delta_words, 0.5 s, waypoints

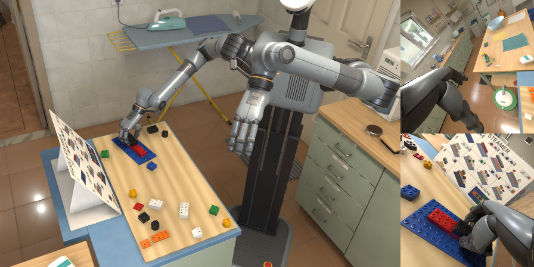R -258 1140 1384, -2 100 -3, -74 -3 -68, 26, tips 16 24 123, 25 67 124, 6 67 123, -14 43 56. L 146 653 826, 0 100 0, 35 0 94, 96, tips 17 13 122, 29 -106 123, 6 -107 125, -18 -107 121. Camera 1191, 3 62 79, 100 -5 0

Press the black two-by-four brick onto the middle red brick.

R right 1 up 6 tipright 1 open 11t500492500i501508501m500508501r500499502 L left 5 down 1 near 1 tipaway 0
